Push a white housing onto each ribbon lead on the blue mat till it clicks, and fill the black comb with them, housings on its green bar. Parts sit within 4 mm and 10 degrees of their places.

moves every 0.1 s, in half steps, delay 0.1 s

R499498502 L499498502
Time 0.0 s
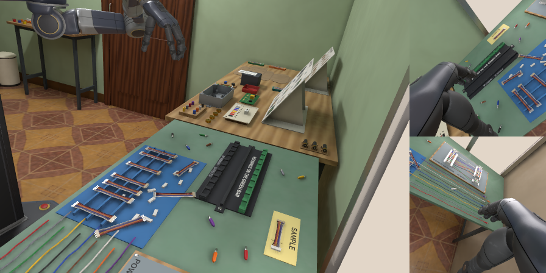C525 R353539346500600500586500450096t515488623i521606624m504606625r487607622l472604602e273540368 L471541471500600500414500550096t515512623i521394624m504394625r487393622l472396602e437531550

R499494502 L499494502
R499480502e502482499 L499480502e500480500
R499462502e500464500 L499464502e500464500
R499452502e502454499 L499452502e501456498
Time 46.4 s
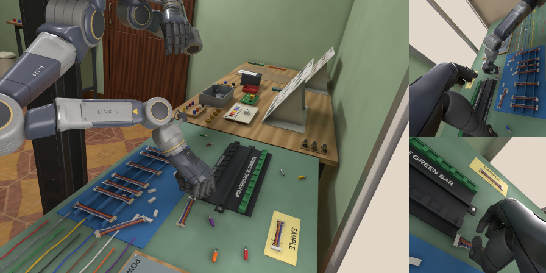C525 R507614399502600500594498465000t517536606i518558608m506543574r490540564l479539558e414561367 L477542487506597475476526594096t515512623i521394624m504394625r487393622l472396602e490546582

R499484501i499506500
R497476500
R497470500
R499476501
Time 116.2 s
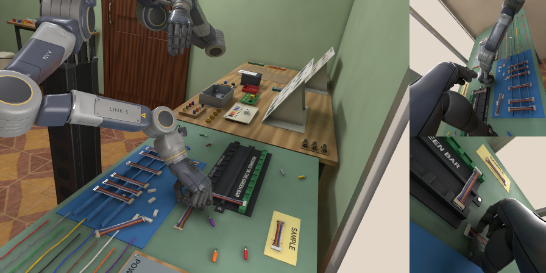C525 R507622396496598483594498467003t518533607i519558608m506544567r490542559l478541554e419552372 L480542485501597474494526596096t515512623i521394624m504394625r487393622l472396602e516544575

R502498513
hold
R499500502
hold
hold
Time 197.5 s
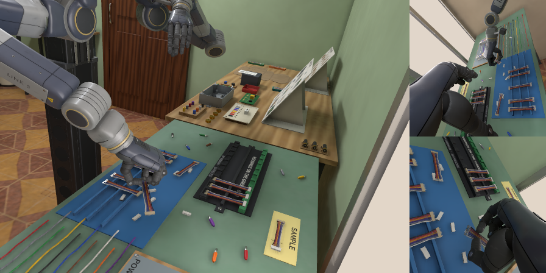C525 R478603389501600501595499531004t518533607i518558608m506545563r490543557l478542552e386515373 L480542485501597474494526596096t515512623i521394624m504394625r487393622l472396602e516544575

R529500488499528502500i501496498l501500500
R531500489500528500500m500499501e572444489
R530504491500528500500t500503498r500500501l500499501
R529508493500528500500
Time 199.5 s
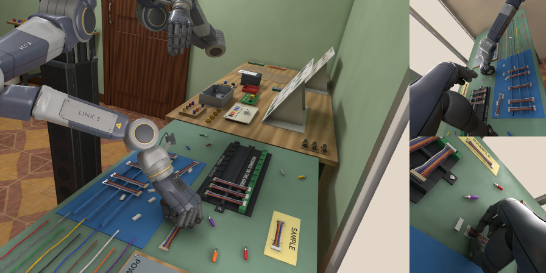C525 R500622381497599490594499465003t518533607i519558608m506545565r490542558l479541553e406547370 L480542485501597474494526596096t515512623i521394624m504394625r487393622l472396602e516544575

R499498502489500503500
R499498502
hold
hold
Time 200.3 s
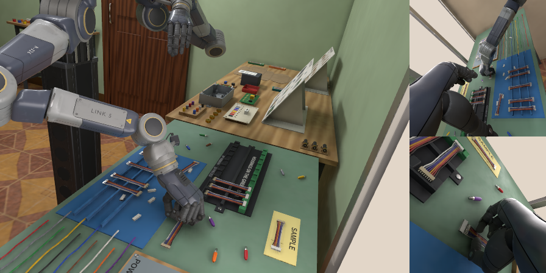C525 R501622382493598480594500466003t518533606i519558608m506545565r490542558l479541553e410549371 L480542485501597474494526596096t515512623i521394624m504394625r487393622l472396602e516544575

hold
R498498504
hold
R500498504
hold
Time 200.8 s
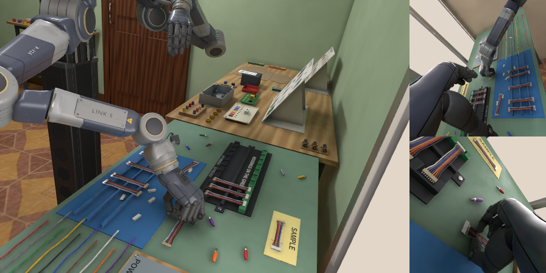C525 R501622383493598480594500466003t518533606i519558608m506545565r490542558l479541553e410550371 L480542485501597474494526596096t515512623i521394624m504394625r487393622l472396602e516544575

R498496504
R498496504
hold
hold
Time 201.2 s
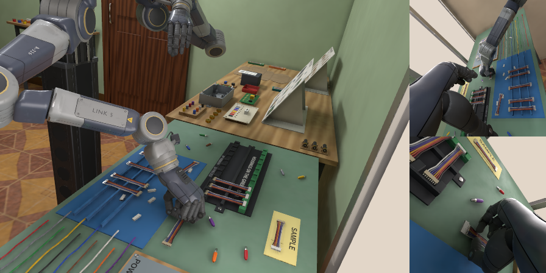C525 R501622383493598480594500466003t518533606i519558608m506545565r490542558l479541553e410550371 L480542485501597474494526596096t515512623i521394624m504394625r487393622l472396602e516544575

R501498503
R500498504
hold
R498498504
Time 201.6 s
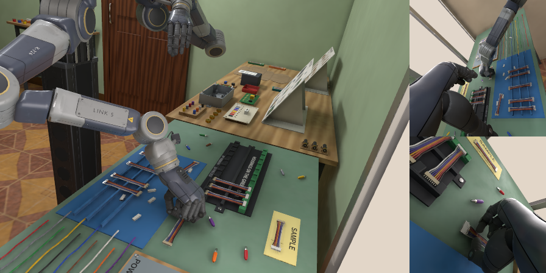C525 R502621384493598480594500466003t518533606i519558608m506545565r490542558l479541553e411550371 L480542485501597474494526596096t515512623i521394624m504394625r487393622l472396602e516544575

hold
hold
R501498503
R500498504
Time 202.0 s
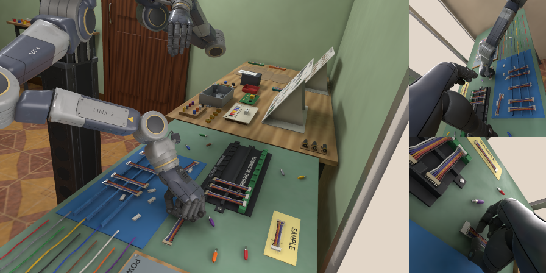C525 R501621384493598480594500466003t518533606i519558608m506545565r490542558l479541553e411550371 L480542485501597474494526596096t515512623i521394624m504394625r487393622l472396602e516544575

hold
R498498504
hold
R501498503
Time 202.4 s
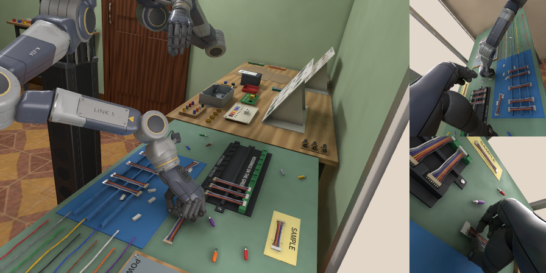C525 R502621385493598480594500466003t518533606i519558608m506545565r490542558l479541553e411550371 L480542485501597474494526596096t515512623i521394624m504394625r487393622l472396602e516544575

R501500503
hold
hold
hold
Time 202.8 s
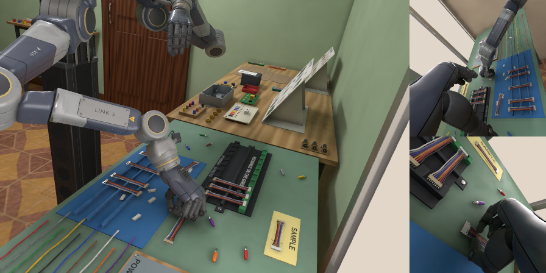C525 R502621385493598480594500466003t518533606i519558608m506545565r490542558l479541553e411550371 L480542485501597474494526596096t515512623i521394624m504394625r487393622l472396602e516544575

R503498511501500498500
R507498522
R507500524503500499500e515506501
R506500523e515506501
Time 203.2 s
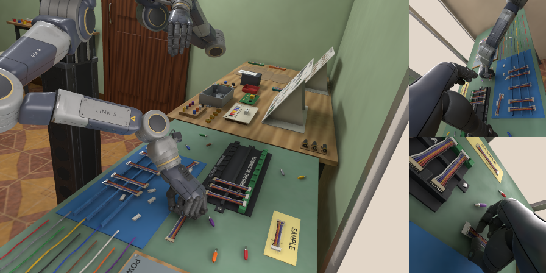C525 R503621388494598481594499466003t518533606i519558608m506545565r490542558l479541553e413552371 L480542485501597474494526596096t515512623i521394624m504394625r487393622l472396602e516544575

R506500523501500498500e514508503
R507498524
R507498524501500498500
R507500524
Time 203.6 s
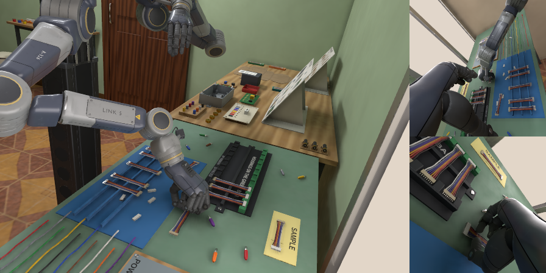C525 R505621393495598482594499466003t518533606i519558608m506545565r490542558l479541553e416554372 L480542485501597474494526596096t515512623i521394624m504394625r487393622l472396602e516544575

R506500523503500499500
R507498522
R506498519501500498500
R502500513
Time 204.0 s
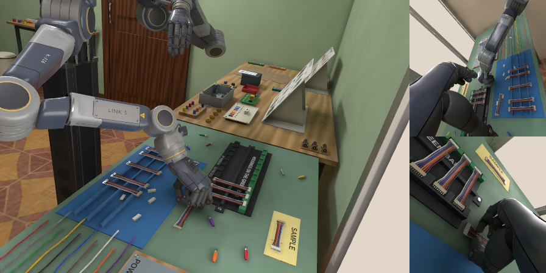C525 R506622397495598483594499466003t518533606i519558608m506545565r490542558l479541553e418556373 L480542485501597474494526596096t515512623i521394624m504394625r487393622l472396602e516544575

R501500507
hold
hold
Rt500501500i500498499
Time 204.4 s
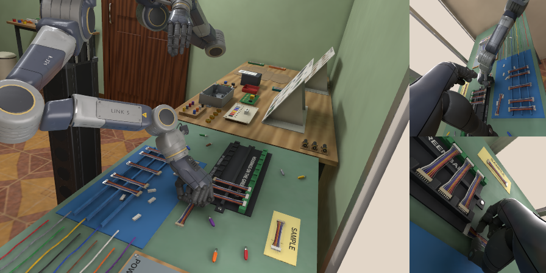C525 R507622399496598483594498465003t518533606i519558608m506545565r490542558l479541553e419557374 L480542485501597474494526596096t515512623i521394624m504394625r487393622l472396602e516544575

Rt501500500i500499500
Rt500498500i500502500
hold
Ri500503500m500500502r500500501l500500501
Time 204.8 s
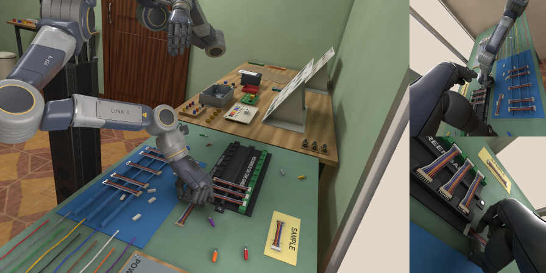C525 R507622399496599483594498466004t518532606i519559608m506545565r490542558l479541553e419557374 L480542485501597474494526596096t515512623i521394624m504394625r487393622l472396602e516544575

Rt500501500m500499505r500499504l500499502
R498500499506500497500t500501500m500500506r500499504
R498502499517500493500m500500506r500500504l501498503
R496502495522500493500m500500504r500501503l501498503
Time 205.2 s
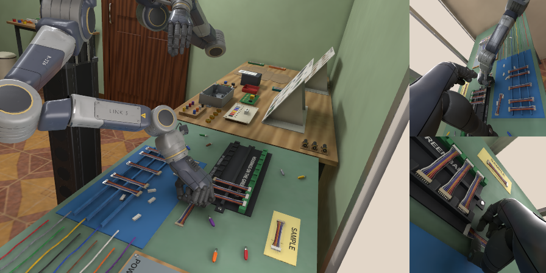C525 R507622399498599489594498465005t518532606i518561608m506544571r490541562l479540555e416557374 L480542485501597474494526596096t515512623i521394624m504394625r487393622l472396602e516544575

R495500493519500494500m500500502r500500502
R497500494513500493500m500500502r500500502l500500502
hold
Rr500499501
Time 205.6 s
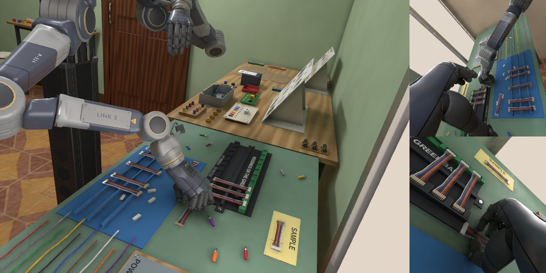C525 R507622398502600499594498465005t518532606i519561608m506544574r490541564l479539558e411556374 L480542485501597474494526596096t515512623i521394624m504394625r487393622l472396602e516544575

Rr500499501l500500501
Rl500500501
Rt500505500i500495500
hold
Ri500495500
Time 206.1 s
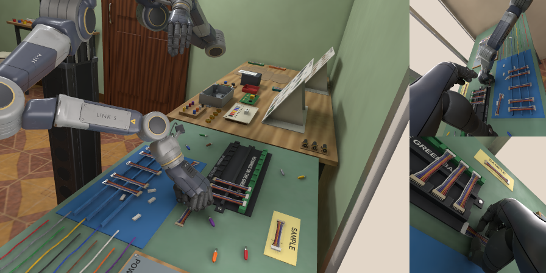C525 R507622398502600499594498465002t518534607i518559608m506544574r490540566l479539559e411556374 L480542485501597474494526596096t515512623i521394624m504394625r487393622l472396602e516544575

Rt500502498i500496498
R497502501t501510493i502489493m500500497r500500498l500501498
R497504501t502518488i504483488r500500497l501500497
Rt503520487i504481487m500500497l501501497
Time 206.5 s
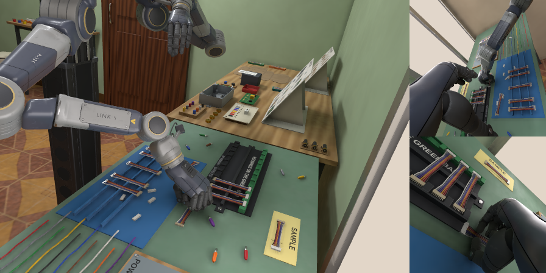C525 R507623398502600499594498465002t517534607i518558608m506544572r490540565l478539558e411556374 L480542485501597474494526596096t515512623i521394624m504394625r487393622l472396602e516544575

R497504501t503521487m500500497r500500497l501501498
Rm500500497r500500497l500500498
Rm500500497l500500498
Rm500500497r500500497l500500498
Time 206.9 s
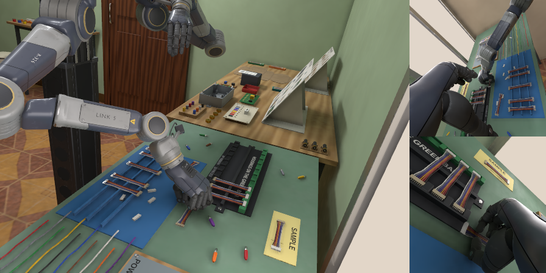C525 R507623398502600499594498465002t518534606i519558608m506544569r490540561l479540555e411556374 L479542485501597474494526596096t515512623i521394624m504394625r487393622l472396602e516544575

hold
Rm500500497r500501497l500501498
hold
Rm500500497l500501498
Rm500501498r499501499l500501499
hold
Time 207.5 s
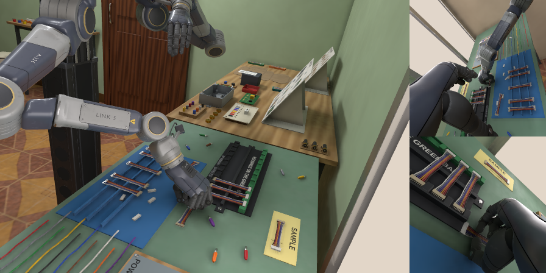C525 R507623398502600499594498465002t518534607i519558608m506544564r490541557l478541551e411556374 L480542485501597474494526596096t515512623i521394624m504394625r487393622l472396602e516544575

R499506502
R500506504r500501499
R501506507
R502506510
R502506513502500501500
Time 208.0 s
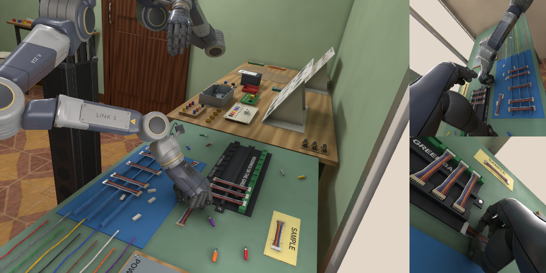C525 R507623398502600499594498465002t518534606i519558608m506545563r490542556l478542551e411556374 L479542485501597474495526596096t515512623i521394624m504394625r487393622l472396602e516544575

R503506515
R504506518
R505504521
R506504523
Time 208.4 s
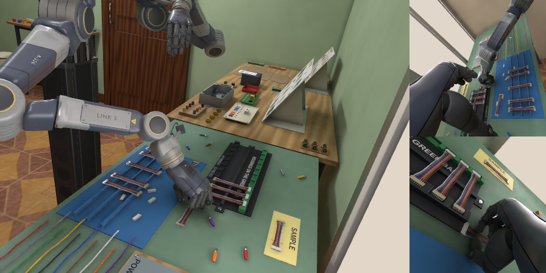C525 R507623399502600499593498464002t516534607i519558608m506545563r490542556l478542551e412557374 L479542484501597474495526597096t515512623i521394624m504394625r487393622l472396602e516544574

R506506523
R506504523
R506504526
R509504530
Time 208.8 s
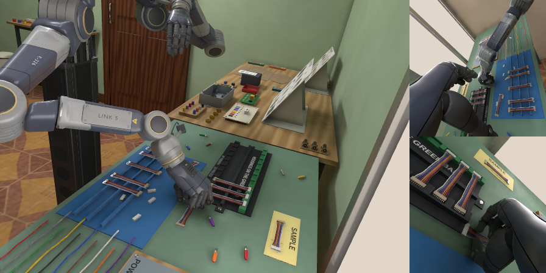C525 R507623399502600499593498464003t514534607i519558608m506545563r490542556l478542551e412558375 L479542484501597474495526597096t515512623i521394624m504394625r487393622l472396602e516544575

R507504529
R506504531
R506504531
R506504531
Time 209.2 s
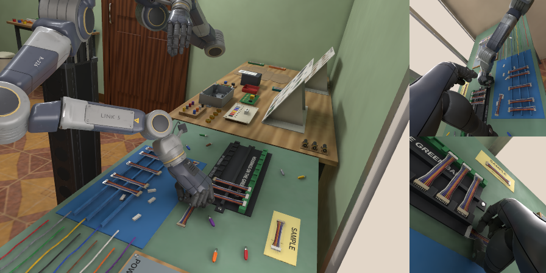C525 R508622400502600498593498464003t513534607i519559608m506545563r490542556l478542551e413559375 L479542484501597474494526597096t515512623i521394624m504394625r487393622l472396602e516544575

R507504533
R508504536
R508504536
R509504539
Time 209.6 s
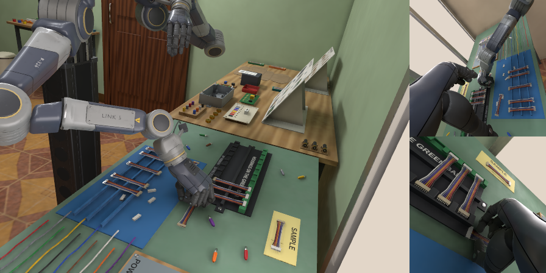C525 R508622401502600498593498464003t512534607i519559608m506545563r490542556l478542551e414559375 L479542484501597475495526597096t515512623i521394624m504394625r487393622l472396602e516545575

R507502538
R509504539
R508504540
R508502540
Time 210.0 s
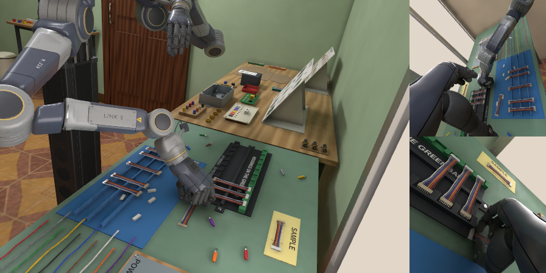C525 R509622402501600498593498463003t510534607i518559609m506545563r490542556l478542551e415560375 L479542484501597475495525597096t515512623i521394624m504394625r487393622l472396602e516545575

hold
hold
hold
R506502535
R505500530
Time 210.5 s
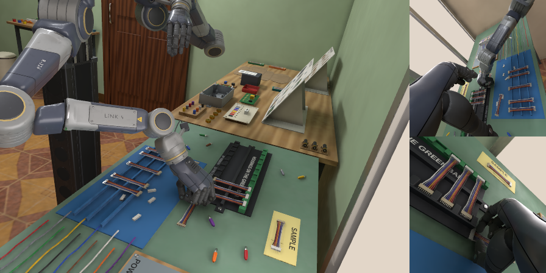C525 R509622402501600498593498463004t510533607i518559609m506545563r490542556l478542551e415560376 L479542484501597475494526597096t515512623i521394624m504394625r487393622l472396602e516545575

R503500524
R501498519
R499498515
R499498511
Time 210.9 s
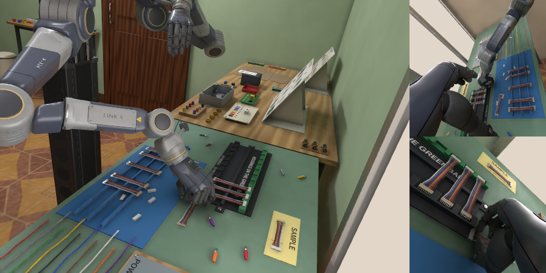C525 R509622402501600499593498464004t511533607i519559609m506545563r490542556l478542551e414559375 L480542485501597474494526596096t515512623i521394624m504394625r487393622l472396602e516545575

R497500505
R495500502
R496500500
hold
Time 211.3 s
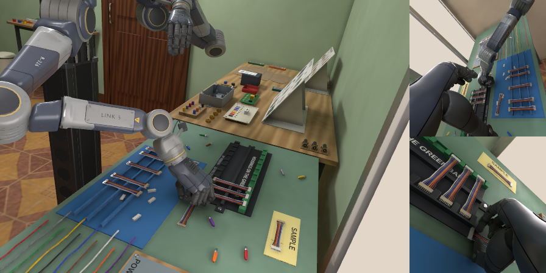C525 R508622401502600500594498465004t512533607i519559609m506545563r490542556l478542551e413559375 L480542485501597474494526596096t515512623i521394624m504394625r487393622l472396602e516544575

hold
Rt504512494i502489494
R498500499t500501500i500499500
Rt500498500i499502500
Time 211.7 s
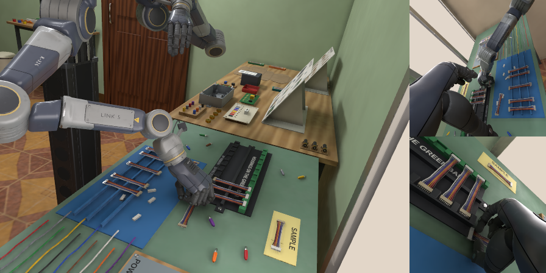C525 R508622401502600500594498465003t512533607i520558609m506545563r490542556l478542551e413558375 L480542485501597474494526596096t515512623i521394624m504394625r487393622l472396602e516544575

Rt500496501i499503500
Ri499504500
Rt500498500i500502500
R497498501t500498500
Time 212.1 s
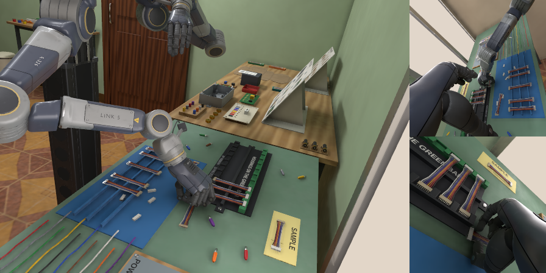C525 R508622401502600500594498465008t512530608i519562609m506545563r490542556l478542551e412558375 L480542485501597474494526596096t515512623i521394624m504394625r487393622l472396602e516544575

R496500498
R497500494t501500500i499501500m500499502r500499502l500499501
R494498490t502502500m500499505r500500503l501498502
R494498490t503502500r500500503l501498502
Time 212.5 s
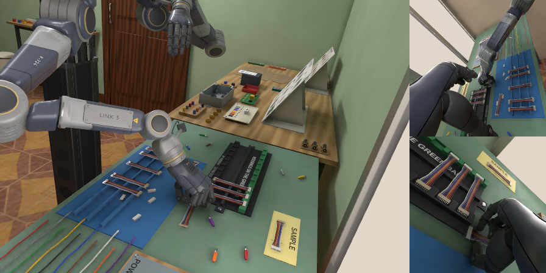C525 R508622400502600500594498465009t513530607i518562609m506544564r490542557l478541552e412558375 L480542485501597474494526596096t515512623i521394624m504394625r487393622l472396602e516544575

Rm500500504r500500503l501499502
Rt502501499i500500499m500500504r500500503l501499502
Rt502500499m500500505r500500503l500500504
Rt502500499m500500504r500500502l500500504
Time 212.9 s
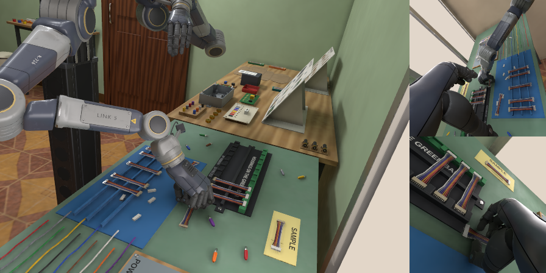C525 R507622399502600500594498465007t516532607i518563608m506544571r490542561l479539555e411557374 L480542485501597474494526596096t515512623i521394624m504394625r487393622l472396602e516544575

R499500502r500500502
Ri500499500m500500502r500500502l500500502
R499500502l500500502
Rr500499501
Rr500499501
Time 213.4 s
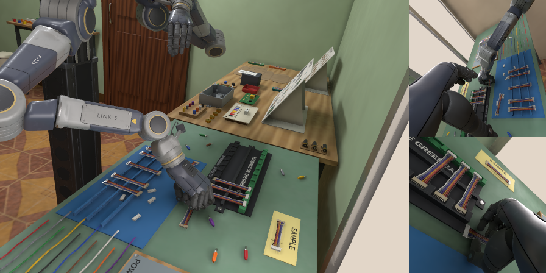C525 R507622399502600500594498465006t517532606i518562608m506544574r490542564l478539559e411557375 L480542485501597474494526596096t515512623i521394624m504394625r487393622l472396602e516544575

Rr500499501
Rr500499501
R497500501
R497502501
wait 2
Rt500504500i500496500
Rt501504499i501496499
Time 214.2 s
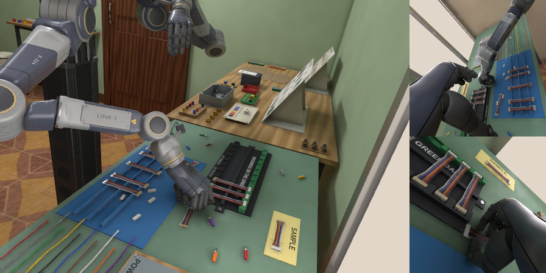C525 R507623399502600500594498465006t517532606i518562608m506544574r490540566l478539560e411558375 L480542485501597474494526596096t515512623i521394624m504394625r487393622l472396602e516544575

Rt501512495i502489495m500500497r500500498l501500498
Rt502518490i503484490r500500497
Rt502519489i503483489m500500497r500500497l501500497
Rt502519488i503482488m500500497r500500497
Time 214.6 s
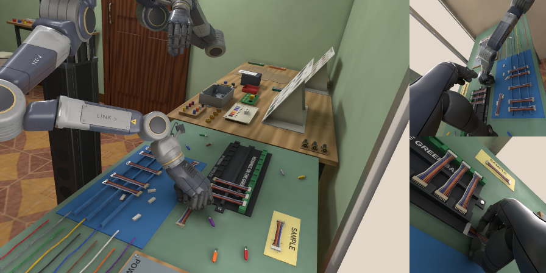C525 R507623399502600500594498465002t518535606i519560607m506544572r490540564l479539558e411558375 L480542485501597474494526596096t515512623i521394624m504394625r487393622l472396602e516544575

Rt502518488i503482488m500500497r500500497l501500497
R500498500t502517489i503483489m500500497r500500497
R500492500t502516490i503484490m500500497r500500497l500500498
R498486499t502515490i503485491m500500497r500501497l500500498
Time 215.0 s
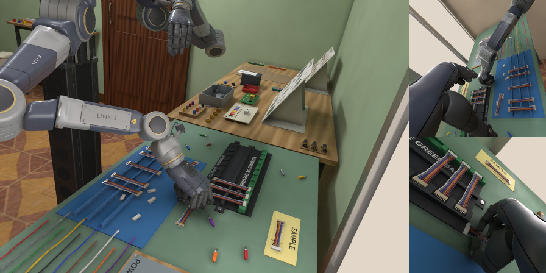C525 R507622399502600500594498465002t518535607i518560607m506544568r490540560l479539555e411557374 L480542485501597474494526596096t515512623i521394624m504394625r487393622l472396602e516544575

R498482499t502514491i503486492m500500497l500500498
R498486499i503487493m500500497l500501498
Rt501513492i502488493m500501498r499501499
R499498502t501512493m500501498r499501499
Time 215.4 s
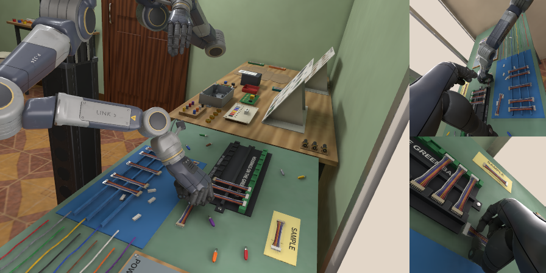C525 R507620399502600500594498465002t518535607i520560608m506544564r491541558l479540553e411556374 L480542485501597474494526596096t515512623i521394624m504394625r487393622l472396602e516544575

Rt502511494i498489493l500501499
Rt503510494r500501499
Rl500501499
R497494501t503509495i501490494r500501499
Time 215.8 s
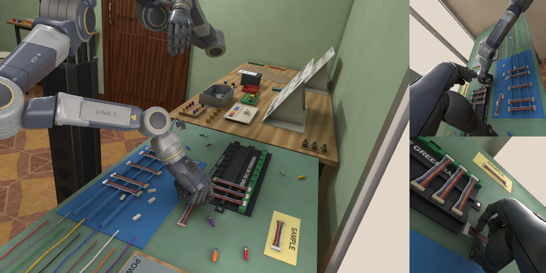C525 R507620399502600500594498465002t517535606i520560608m506545563r490542556l478541551e411556374 L480542485501597474494526596096t515512623i521394624m504394625r487393622l472396602e516544575

R497484501i500490494
R500470500
R499460502r500501500
R505454507500508500500e521486491
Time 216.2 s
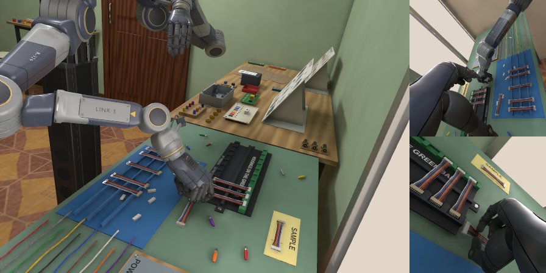C525 R507616399502600500594498465002t518535606i518559608m506545562r490543556l478542551e411555373 L480542485501597474494526596096t515512623i521394624m504394625r487393622l472396602e516544575

R518452517500526500500e549504497
R536452530499546502500e592526511
R553452544499564502500e636536530
R563464552500576500500e662534553
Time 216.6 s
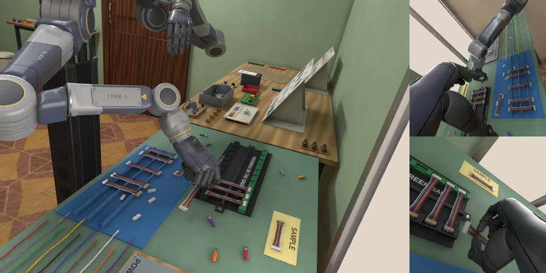C525 R511606402501600499585498448002t518535606i518559608m506545562r490543556l478542551e421556373 L479542485501597474494526597096t515512623i521394624m504394625r487393622l472396602e516544574

R566482555500582500500e666528575
R567496556498584499500e659518594
R568500559497586501500e644504609
R565502557497584501500e625490614
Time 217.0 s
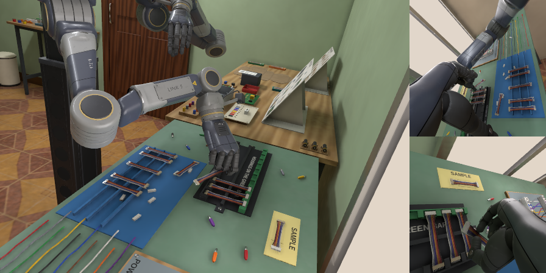C525 R526601413501600499541499409002t518535606i518559608m506545562r490543556l478542551e456561388 L480542485501597474494526596096t515512623i521394624m504394625r487393622l472396602e516544574

R558510553500576500500e602474607
R552520548500568500500e581466598
R542528536498554499500e561470589
R532534526499540497500
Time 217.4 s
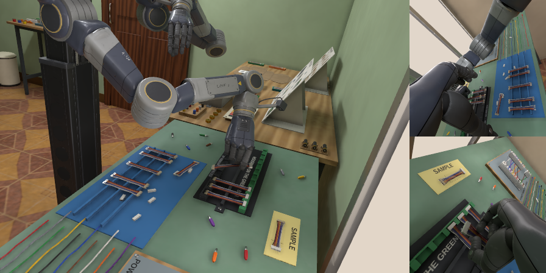C525 R541605426499600498478498402002t518535606i518559608m506545562r490543556l478542551e482556416 L480542485501597474494526596096t515512623i521394624m504394625r487393622l472396602e516544574

R514532512501522498500
R502530501
R497530496
R496532498
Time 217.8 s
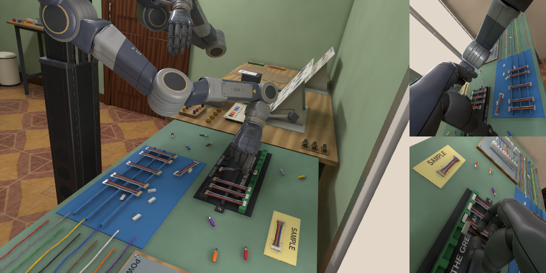C525 R544611429499600499465498407002t518535606i518559608m506545562r490543556l478542551e484555422 L480542485501597474494526596096t515512623i521394624m504394625r487393622l472396602e516544574

R496526498
R498518499
hold
hold
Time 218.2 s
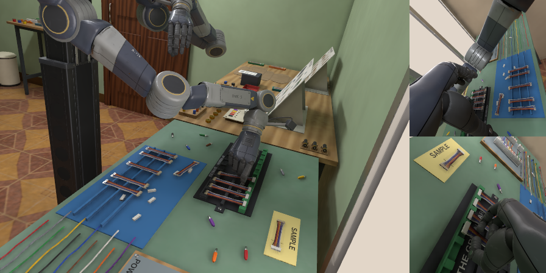C525 R544617428499600499465498406002t518535606i518559608m506545562r490543556l478542551e483557424 L480542485501597474494526596096t515512623i521394624m504394625r487393622l472396602e516544574

hold
hold
hold
R496498498
hold
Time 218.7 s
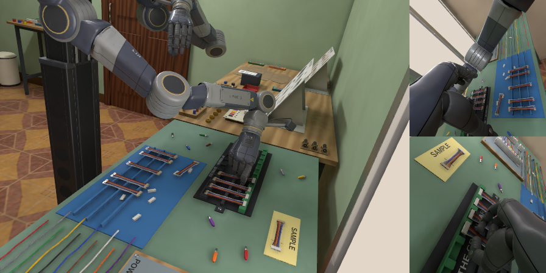C525 R544617428499600499465498406002t518535606i518559608m506545562r490543556l478542551e483557424 L480542485501597474494526596096t515512623i521394624m504394625r487393622l472396602e516544574

hold
R496500498
R496504500500498500500
R495506502500496500500t500509495
